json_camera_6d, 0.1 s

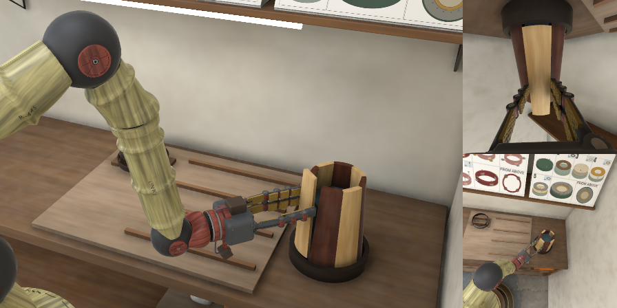R 142 107 1122, 93 -18 33, -38 -48 79, 48. Base. Camera 839, 1 -86 -52
{"arm": {"position": [0.142, 0.107, 1.122], "rotation": [-0.017, 0.859, 0.511, -0.378, -0.479, 0.792], "gripper": 0.048}, "base": [0.000, 0.000, 0.000]}

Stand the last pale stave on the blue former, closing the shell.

{"arm": {"position": [0.147, 0.111, 1.128], "rotation": [-0.027, 0.859, 0.511, -0.386, -0.481, 0.787], "gripper": 0.036}, "base": [0.000, 0.000, 0.000]}
